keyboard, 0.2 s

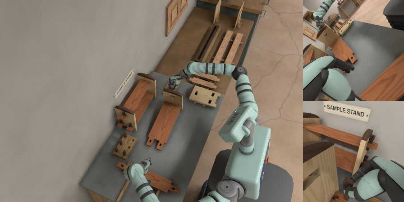R 96 1408 1163, -23 83 -50, -91 -1 40, 1, tips 13 28 104, 14 46 106, 6 37 54. L -63 1406 596, 0 100 0, -42 0 -91, 81, tips 13 10 103, 18 -85 105, 3 -90 105. Base. Camera 2363, -2 80 60, 100 3 0

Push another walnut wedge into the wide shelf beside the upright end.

R> a1 f8 s5 x1
